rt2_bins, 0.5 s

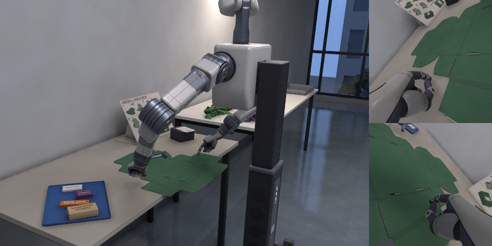R 287 -233 809, 8 6 -100, 82 56 10, 0, tips 32 78 94, 29 110 121, 5 40 64, -10 38 59, -22 37 54. L 381 281 808, 6 -7 -100, -77 63 -9, 0, tips 33 -78 95, 29 -110 121, 6 -40 64, -10 -37 59, -22 -37 54. Base. Camera -541 1512 1509, 48 -84 -26, -86 -50 3

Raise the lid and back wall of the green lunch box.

0 81 151 125 134 121 152 255 128 128 128 128 128 128 128 128 128 128 128 128 128 128 128 162 138 126 121 122 84 255 128 128 128 128 128 128 128 128 128 128 128 128 128 128 128 128 128 128
